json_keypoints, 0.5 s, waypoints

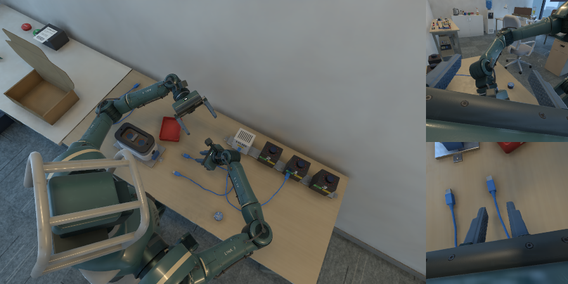R 448 60 863, -19 64 -74, 96 29 1, 32. L 470 81 1115, -22 -97 -7, -95 23 -20, 110. Base. Camera 140 -248 1889, 35 28 -89, 69 -72 5
{"right": {"points": [470.0, -17.2, 951.9, 422.9, 52.4, 862.4, 472.4, 67.3, 862.9]}, "left": {"points": [496.8, 198.1, 1123.5, 408.5, 96.4, 1101.9, 532.2, 66.4, 1128.3]}, "base": [0.0, 0.0, 0.000]}

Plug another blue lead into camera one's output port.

{"right": {"points": [464.1, 13.2, 949.9, 408.9, 76.6, 860.5, 456.2, 97.3, 860.8]}, "left": {"points": [496.8, 197.5, 1124.1, 408.4, 95.7, 1102.6, 532.1, 65.7, 1129.0]}, "base": [0.1, 0.0, 0.000]}
